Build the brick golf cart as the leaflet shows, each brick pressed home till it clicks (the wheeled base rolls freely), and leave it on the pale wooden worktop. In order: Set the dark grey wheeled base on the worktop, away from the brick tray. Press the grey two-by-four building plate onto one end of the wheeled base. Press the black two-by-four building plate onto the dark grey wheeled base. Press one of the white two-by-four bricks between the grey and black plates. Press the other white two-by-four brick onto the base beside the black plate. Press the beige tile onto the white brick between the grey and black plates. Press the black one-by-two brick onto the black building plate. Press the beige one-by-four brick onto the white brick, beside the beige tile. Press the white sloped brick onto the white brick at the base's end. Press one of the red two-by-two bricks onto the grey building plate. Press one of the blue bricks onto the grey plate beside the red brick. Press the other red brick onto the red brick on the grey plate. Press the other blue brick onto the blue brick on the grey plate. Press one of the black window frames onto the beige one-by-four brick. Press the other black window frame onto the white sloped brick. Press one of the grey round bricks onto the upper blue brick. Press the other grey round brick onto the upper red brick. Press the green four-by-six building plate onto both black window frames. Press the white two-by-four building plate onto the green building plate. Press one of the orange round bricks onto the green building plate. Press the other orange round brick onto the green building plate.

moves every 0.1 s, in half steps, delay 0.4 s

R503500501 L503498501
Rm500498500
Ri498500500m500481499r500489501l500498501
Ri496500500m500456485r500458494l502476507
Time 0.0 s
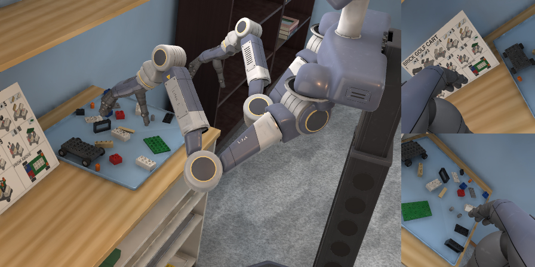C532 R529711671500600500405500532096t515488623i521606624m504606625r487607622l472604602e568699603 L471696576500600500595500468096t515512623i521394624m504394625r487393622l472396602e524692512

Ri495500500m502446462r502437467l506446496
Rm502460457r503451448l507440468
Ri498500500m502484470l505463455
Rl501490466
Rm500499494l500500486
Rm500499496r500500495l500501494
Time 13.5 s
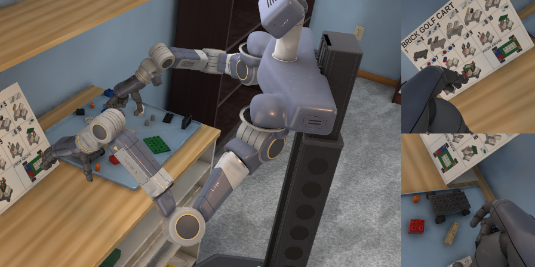C532 R461738645500600500403500476037t516511616i516582614m506544575r490540566l479539560e536710710 L438723542496599511591508459096t515512623i521394624m504394625r487393622l472396602e515721495

R457528478499466503500 L493514457512534500500
R455530479500466500500 L491516458512534500500
R455530479500464500500t500499500 L490516456512534500500
R458528480499464503500 L491514458511534498500
R458528480499466503500 L494512461509530499500
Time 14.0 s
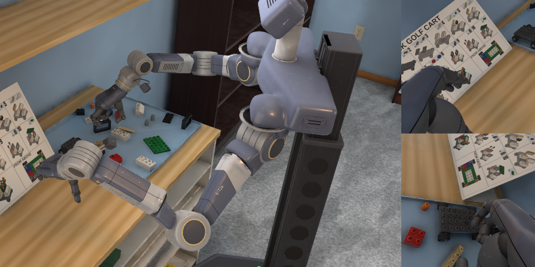C532 R448747639499600500417499445033t516514609i516580610m506544575r490540566l479539560e529711705 L435727530500597523573516433096t515512623i521394624m504394625r487393622l472396602e518722493

R459526481499468503500 L496510472506522498500
R462524482500470500500 L498506482503516498500
R472518487500476500500 L502502492502508499500
R483512492499484503500
R493504497499492503500 L503498501500500500500
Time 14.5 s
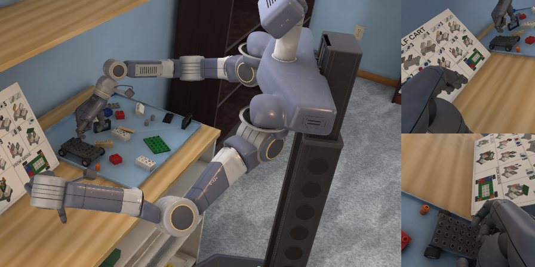C532 R435755633500600499439499420033t515514609i516580610m506544575r490540566l479539560e518712696 L433731519510594532549523416096t515512623i521394624m504394625r487393622l472396602e510713494

hold
hold
hold
hold
hold
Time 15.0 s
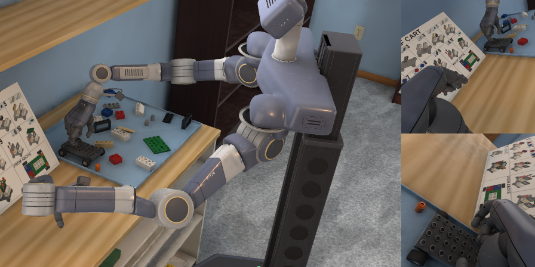C532 R430759630499600499453498412033t515513609i516580610m506544575r490540566l479539560e510712687 L432732517513594533545524414096t515512623i521394624m504394625r487393622l472396602e506708495

L506498501
hold
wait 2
R503514501e495498496
R501530502
R501534502
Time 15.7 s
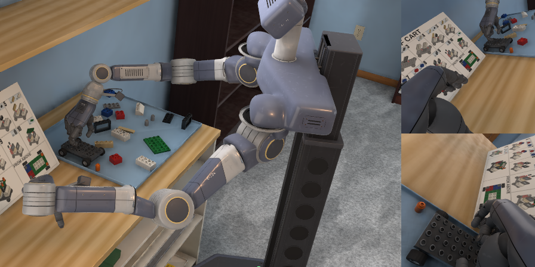C532 R430759630499600499453498412033t515513609i516580610m506544575r490540566l479539560e510712687 L433732517513594533545524414096t515512623i521394624m504394625r487393622l472396602e506708495

R503528501
R503516501502500499500
hold
hold
hold
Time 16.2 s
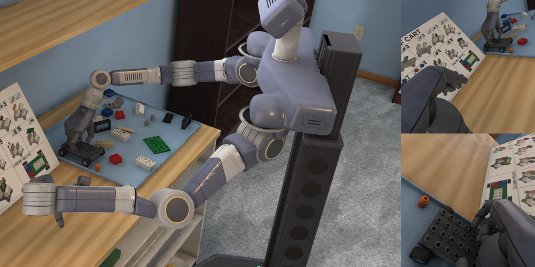C532 R429765631499600499453498412033t515513609i516580610m506544575r490540566l479539560e510713686 L433732517513594533545524414096t515512623i521394624m504394625r487393622l472396602e506708495

Rt501506498i501495498
hold
Rt500501500
Rt500502500i500499500
Rt500506500i500495499m500500497r500501498l500500498 L503498501
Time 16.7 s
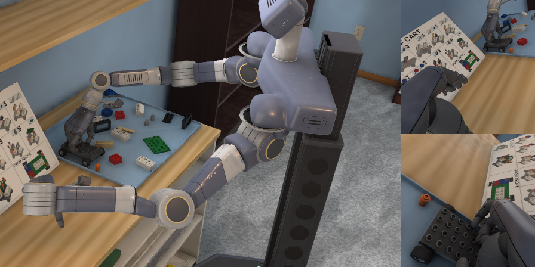C532 R429766631500600499453499412033t515514608i516580609m506544575r490540566l479539560e510714685 L433732517513594533545524414096t515512623i521394624m504394625r487393622l472396602e506708495

Rt501510499i501491498r500500497l501500497
Rm500500497r500500497
Rt501511498m500500497r500500497l501501497
Rm500500497r500500497
Rm500500497r500500497l500500498
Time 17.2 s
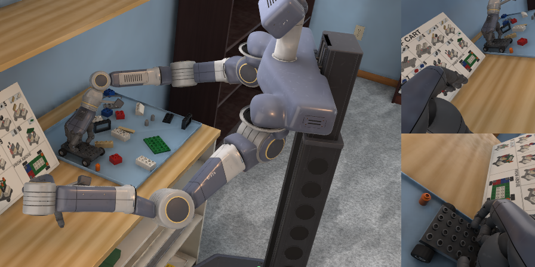C532 R430766631500600500453500412031t515515608i516578608m506544573r490540565l478539559e510714685 L433732517513594533545524414096t515512623i521394624m504394625r487393622l472396602e506708495

Ri501491497m500500497r500500497l500500498
R502500499
R502492499m500500497r500501497l500501498
R502478499500500500500
R504464499500502500500m500500497l500501498
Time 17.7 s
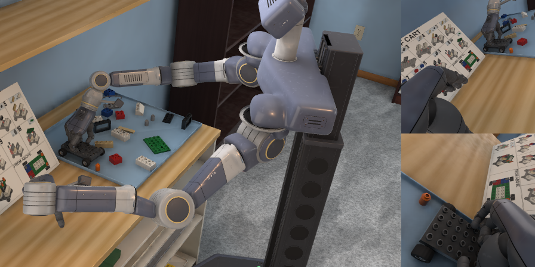C532 R429766631500600500453500412030t515515608i516578608m506544569r490540561l479540555e510714685 L433732517513594533545524414096t515512623i521394624m504394625r487393622l472396602e506708495

R506458491500510500500m500501498r499501499
R508460476500522500500
R511472462500530500500e498484508
R512486456500536500500r500501499l500501499
R512496456500538500500
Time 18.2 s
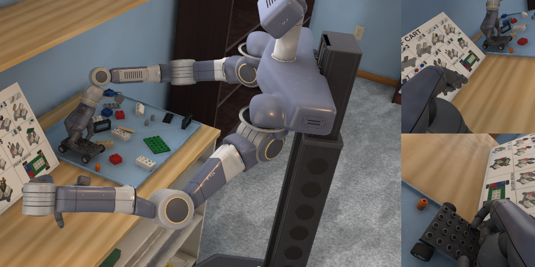C532 R430762630500600500453500412030t515516608i516578608m506544564r491541557l479541552e510712686 L433732517513594533545524414096t515512623i521394624m504394625r487393622l472396602e506708495

R512498456498536501500
R512498456498536501500
R514500455500538500500
R514498455500538500500
R514498455500538500500
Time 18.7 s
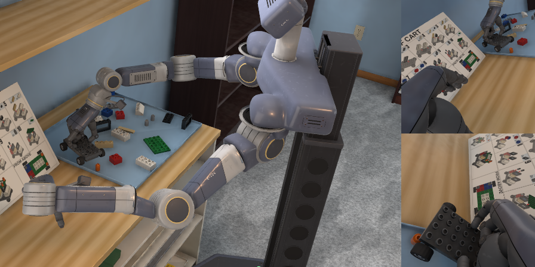C532 R432756621500600500430500429030t515516608i516578608m506545563r490542556l478542551e510709688 L433732517513594533545524414096t515512623i521394624m504394625r487393622l472396602e506708495

R512498456500538500500e475496462
R512498456500538500500e474496457
R512498456500538500500e474498450
R512498456500538500500e475498444
R512498456500538500500
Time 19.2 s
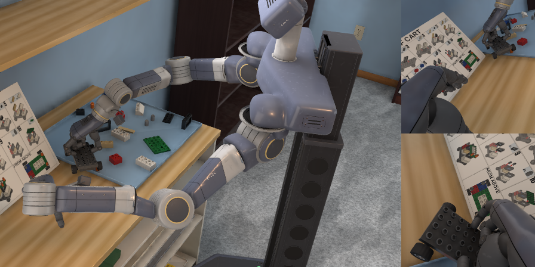C532 R435756608500600500409500458030t515516608i516578608m506545563r490542556l478542551e506709683 L433732517513594533545524414096t515512623i521394624m504394625r487393622l472396602e506708495

R512498456500536500500
R513500458500536500500
R513498458500538500500
R512498456500538500500
R512498456501536502500
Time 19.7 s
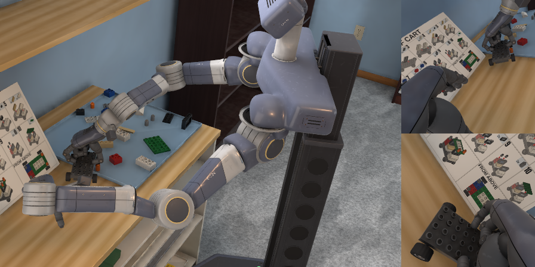C532 R438756595500600500400500493030t515516608i516578608m506545563r490542556l478542551e499708669 L433732517513594533545524414096t515512623i521394624m504394625r487393622l472396602e506708495

R511514459501534502500e497496426
R510540465500530500500e503502431
R508550476500522500500
R505546490
R503532498498502501500
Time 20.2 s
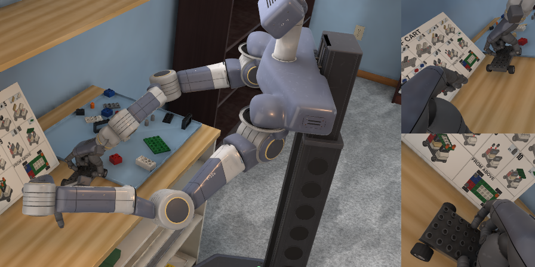C532 R441757581500600501405499532030t515516608i516578608m506545563r490542556l478542551e496708649 L433732517513594533545524414096t515512623i521394624m504394625r487393622l472396602e506708495

R504512502
R502504503500500500500
hold
hold
hold
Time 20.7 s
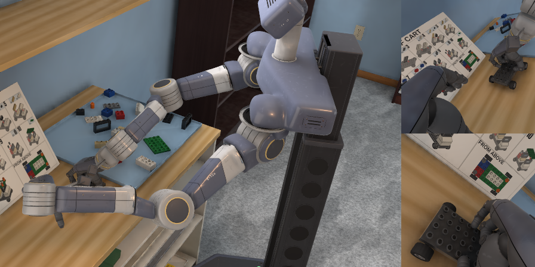C532 R442767577500600501410499544030t515516607i516578608m506545563r490542556l478542551e497711637 L433732517513594533545524414096t515512623i521394624m504394625r487393622l472396602e506708495

hold
Rt501507499i501493498r500501500
R502502503t500502500i500497500
R502496503t500499500i500501501r500499500
R502488503t500498501i500502504r500499500
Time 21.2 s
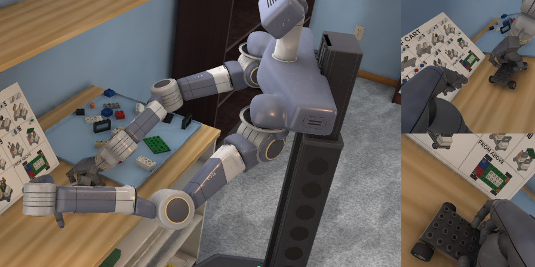C532 R442767577500600501410499544030t515516607i516578608m506545563r490542556l478542551e497711637 L433732517513594533545524414096t515512623i521394624m504394625r487393622l472396602e506708495

R504476502t499496502i499504505
R504470502t499496504i499502502m500499503r500499502l500499502
R501478502m500499507r500499503l500499503
Rm500498507r500499507l501498506
Rm500500506r500499506l501499503
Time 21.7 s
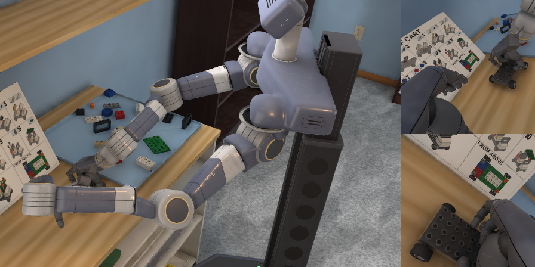C532 R442766577500600501410499544032t515515608i516580611m506545563r490542556l478542551e497711637 L433732517513594533545524414096t515512623i521394624m504394625r487393622l472396602e506708495

Rt501501500m500500504
Rr500500502l500500502
Rm500500502r500500502
Rr500500502
R502500503l500500502
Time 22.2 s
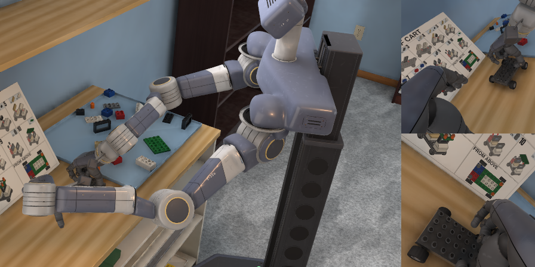C532 R442762577500600501410499544036t514512612i515581612m506543572r490540563l479540556e496709638 L433732517513594533545524414096t515512623i521394624m504394625r487393622l472396602e506708495

hold
R502498503
Rl501499501
hold
R502492506500502500500t501508495i501492496
R503480515t502512495i502489496
R504476538500506500500i502490497
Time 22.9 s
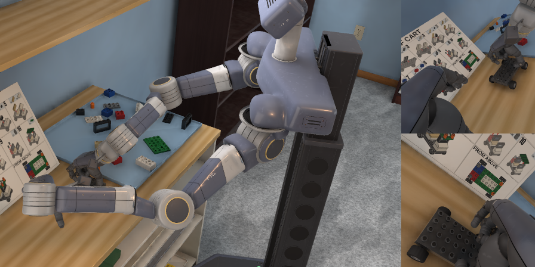C532 R442763577500600501410499544035t515512612i515581612m506543574r490540566l478540559e496709638 L433732517513594533545524414096t515512623i521394624m504394625r487393622l472396602e506708495

R503486570500512500500t500503499i501494499e498502556
R504498593498514501500i501496500e502508573
R503500603500516500500i500498500e509510580
R501500604500516500500t501502500e513510575
R501500604500516500500i500499500
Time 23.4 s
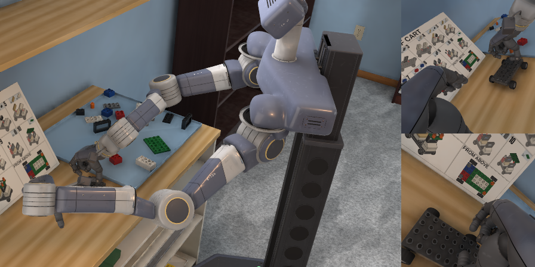C532 R442759583500600501412499548018t517523607i517570608m506543574r490540566l479539560e496709641 L433732517513594533545524414096t515512623i521394624m504394625r487393622l472396602e506708495

R504500605500516500500t501504498i501495498m500500499r500500499l500500499
R504498605502516499500t500503500i500500499m500500501r500500501l500501500e526508569
R501498604503516501500t500502500i500501500l500501500e527502566
R501500604501516502500m500500501r500500501l500500501e532504563
R503500603500516500500e534504559
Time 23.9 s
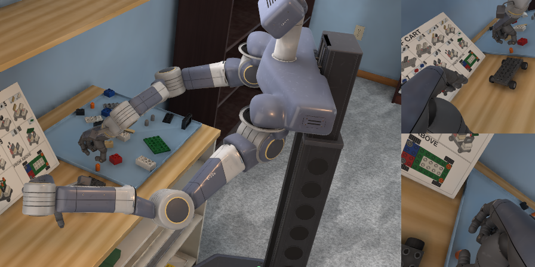C532 R442759611499600500420499561016t517524607i517567608m506543574r490540566l479539560e499712663 L433732517513594533545524414096t515512623i521394624m504394625r487393622l472396602e506708495

R503500603500516500500e536502555
R503500603500516500500e537500552
R504500605500516500500e536500548
R502498606500518500500e537500542
R501498604501518502500e537498538
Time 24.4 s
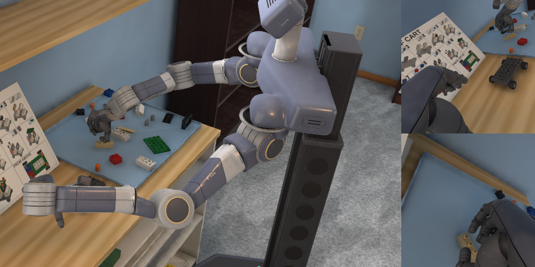C532 R442759638499600501430499571013t517527606i518567608m506543575r490540567l479539560e508714682 L433732517513594533545524414096t515512623i521394624m504394625r487393622l472396602e506708495

R503500603503516501500e535496535
R503500603500516500500e532496531
R501498604500516500500e530494528
R503500603501516502500e528494525
R503500603501516502500e523494521
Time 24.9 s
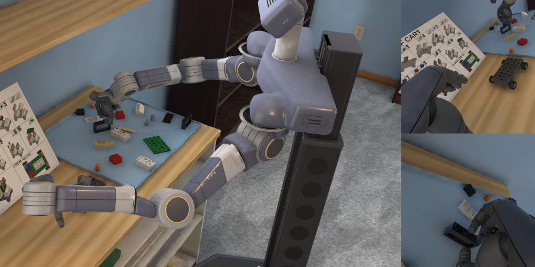C532 R443760670499600501443498582013t517527606i518567608m506543575r490540567l479539560e519714696 L433732517513594533545524414096t515512623i521394624m504394625r487393622l472396602e506708495

R503498603501516502500e518492517
R503502599501516502500e513492513
R502510594500516500500e510496508
R503520570500512500500e504502502
R502530537
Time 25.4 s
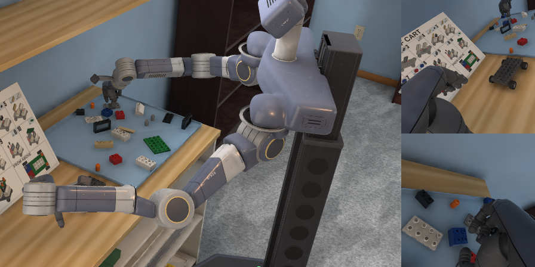C532 R443760699499600502457498590013t517527606i518567608m506543575r490540567l479539560e528712704 L433732517513594533545524414096t515512623i521394624m504394625r487393622l472396602e506708495

R502528511
hold
R502500499
hold
hold
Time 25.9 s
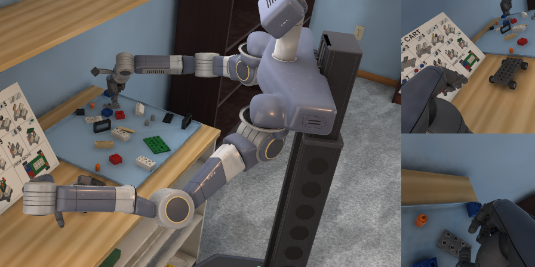C532 R443765717499600501466498594013t517527606i518567608m506543575r490540567l479539560e531712706 L433732517513594533545524414096t515512623i521394624m504394625r487393622l472396602e506708495

hold
hold
hold
R501498497
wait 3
R504514502503502501500
R505528504
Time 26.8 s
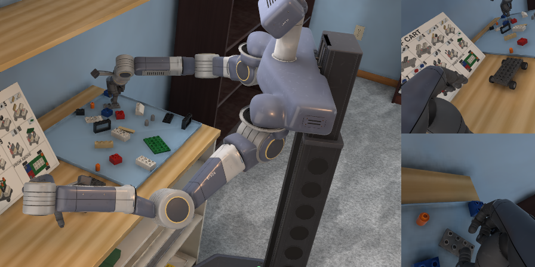C532 R443766717499600502466498594013t517527606i518567608m506543575r490540567l479539560e531713706 L433732517513594533545524414096t515512623i521394624m504394625r487393622l472396602e506708495

R504532502
R503528501
R503516501
hold
hold
hold
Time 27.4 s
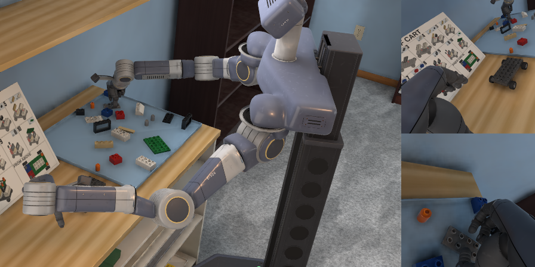C532 R443771718499600503467497594013t517527606i518567608m506543575r490540567l479539560e531715704 L433732517513594533545524414096t515512623i521394624m504394625r487393622l472396602e506708495

hold
Rt500504500i500496500
R502500499t500505500i500495500
Ri500495500
Rt500501499i500498499m500500499r500500499l500500499
Rt501503498i501496497m500500498r500501498l500500498
Rm500500497r500500497l500500497
Rt501504499i501496499m500500497r500500497
Rt501505499m500500497r500500497l501500497
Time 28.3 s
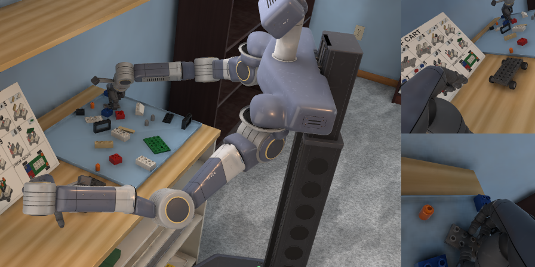C532 R444773718499600503467496594010t517529607i517565608m506543575r490540567l479539560e532716704 L433732517513594533545524414096t515512623i521394624m504394625r487393622l472396602e506708495

Ri501494499m500500497r500500497
Rt501506498i501493498m500500497r500500497l501501498
R503494501t501508497i501492497m500500497r500500497l500500498
R503486501i501492496m500500497l500500498
R502474499t501509496i502491496m500500497r500501498l500501498e493484504
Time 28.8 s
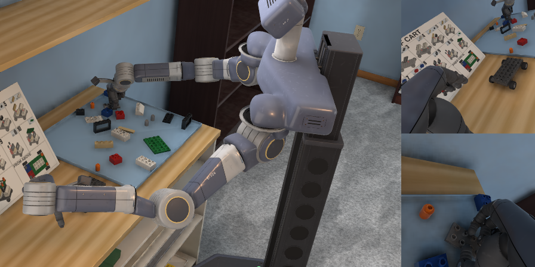C532 R444773718499600503467497594007t517531606i518563607m506543571r490540563l479539557e532716704 L433732517513594533545524414096t515512623i521394624m504394625r487393622l472396602e506708495

R499462491502496499500t500507497i501494497m500500497r499501498l500501498
R487460470502484499500t500505498i500496498m500501498
R476466449500474500500r499501499l500501499
R470480436498468501500r500502499
R467490431498464501500e483494492
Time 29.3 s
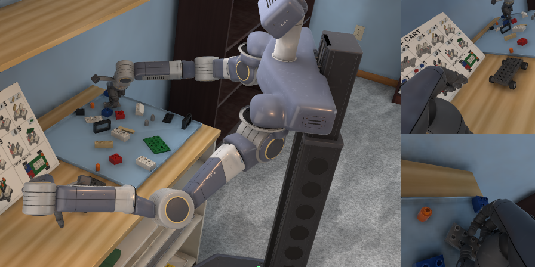C532 R444771718499600503467497594007t518531607i518562608m506543566r491540559l479540553e532715705 L433732517513594533545524414096t515512623i521394624m504394625r487393622l472396602e506708495

R467496428500462500500e480492492
R468498430500462500500e479494490
R468498430500462500500e478498485
R468496430500462500500e477498484
R468498430498464501500e477496484
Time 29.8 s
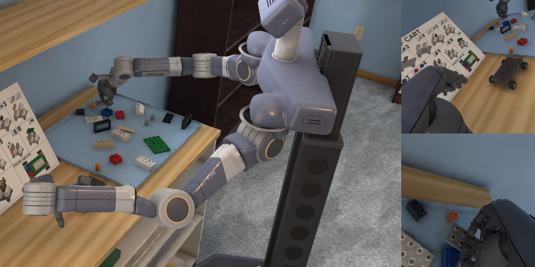C532 R437763704498600503445497583007t517531607i518562608m506544564r490542557l478541551e529712704 L433732517513594533545524414096t515512623i521394624m504394625r487393622l472396602e506708495

R471498430498464501500e477496484
R476496430498462501500e478496485
R480496429500462500500e483498485
R488496431501464502500e483498485
R494498430498464501500e488498489
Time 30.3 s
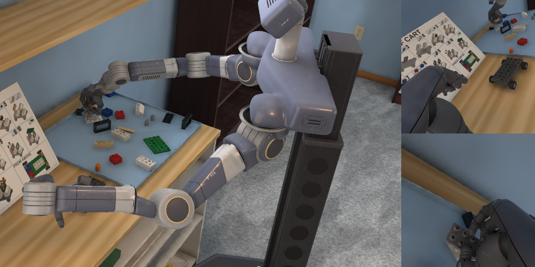C532 R427763684498600502418497558007t517531607i518562608m506544564r490542557l478541551e523711701 L433732517513594533545524414096t515512623i521394624m504394625r487393622l472396602e506708495

R499498429498462501500e488500489
R503496428500462500500e488500489
R511498429500464500500e489498490
R516498430498464501500
R522496428498464501500
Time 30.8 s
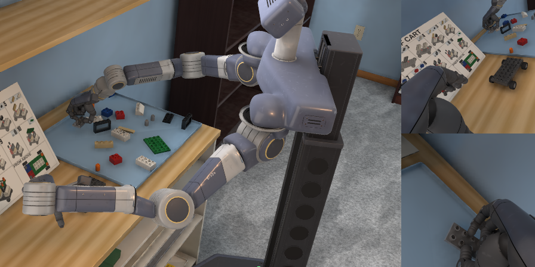C532 R422762666497600502404496529007t517531607i518562608m506544564r490542557l478541551e518710697 L433732517513594533545524414096t515512623i521394624m504394625r487393622l472396602e506708495

R528496429500462500500
R529498428500462500500e489496490
R529498428499464498500
R529498428499464498500
R531498430500462500500
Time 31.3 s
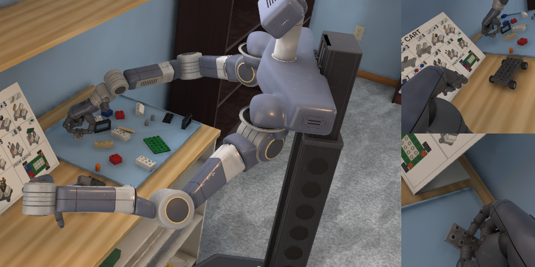C532 R425762643496600500401496489007t517531607i518562608m506544564r490542557l478541551e516710695 L433732517513594533545524414096t515512623i521394624m504394625r487393622l472396602e506708495

R532498429498462501500
R529496428498464501500e481496479
R529496428500464500500e476492475
R531498430500462500500e476496470
R529498428499462498500
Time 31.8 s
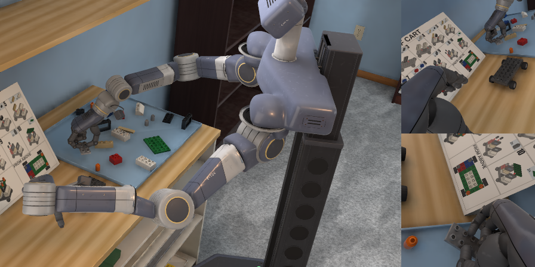C532 R433762623497600499411497454007t517531607i518562608m506544564r490542557l478541551e513710692 L433732517513594533545524414096t515512623i521394624m504394625r487393622l472396602e506708495

R529496428499464498500
R532498431500466500500
R527500439500468500500
R519508456498476501500
R511518476498486501500
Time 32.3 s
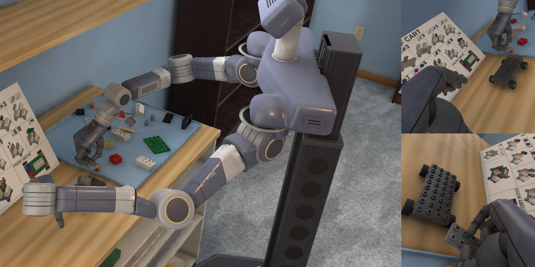C532 R441761602498600498433497426007t517531607i518562608m506544564r490542557l478541551e507709685 L433732517513594533545524414096t515512623i521394624m504394625r487393622l472396602e506708495

R506514491
hold
hold
hold
hold
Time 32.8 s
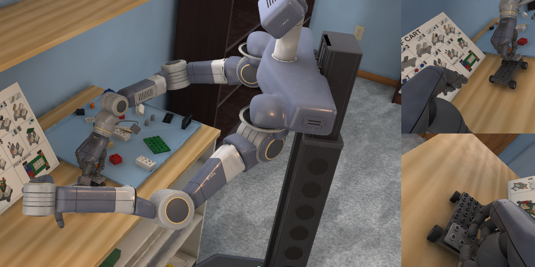C532 R446763588498600497454497411007t517531607i518562608m506544564r490542557l478541551e503711676 L433732517513594533545524414096t515512623i521394624m504394625r487393622l472396602e506708495

hold
hold
R502498503e496490501
Re496490501
hold
R503498501500500500500
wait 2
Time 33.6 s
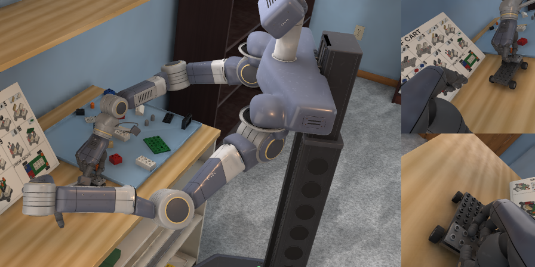C532 R446764588498600497455497411007t517531607i518562608m506544564r490542557l478541551e503711676 L433732517513594533545524414096t515512623i521394624m504394625r487393622l472396602e506708495

R503500501502498499500
R503500501501496497500
R501504502
R501508502
R503506501
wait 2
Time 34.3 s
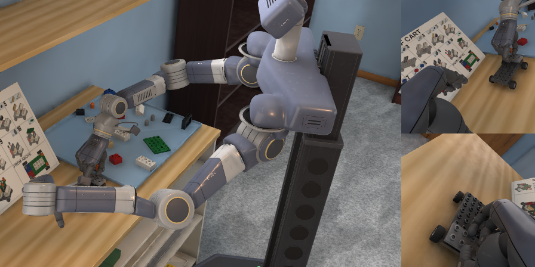C532 R447764588499600498456498410007t517531607i518562608m506544564r490542557l478541551e503710676 L433732517513594533545524414096t515512623i521394624m504394625r487393622l472396602e506708495

hold
Rt499505498i501495498
Ri501494497
Rt500507497i502493497
Rm500501499
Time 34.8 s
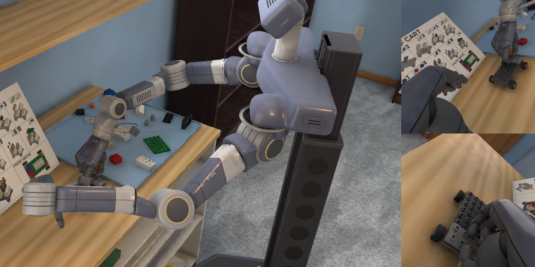C532 R446765588500600498456498410007t517531607i518562608m506544564r490542557l478541551e503711675 L433732517513594533545524414096t515512623i521394624m504394625r487393622l472396602e506708495

Rt500509496i502491496r500501499
R503508501t500510495i501490495
R503516501
R502522503
R502530503l500500499
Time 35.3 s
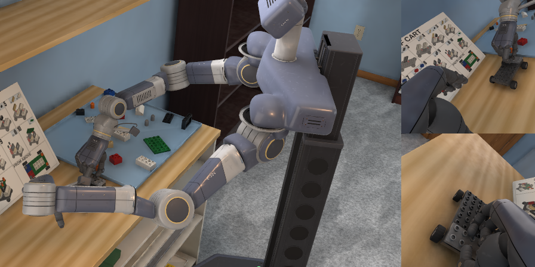C532 R447765588500600498456498410008t517531607i518563608m506545563r490542557l478541551e503711675 L433732517513594533545524414096t515512623i521394624m504394625r487393622l472396602e506708495

R503536505t502510497
R503540505
hold
hold
R504528507
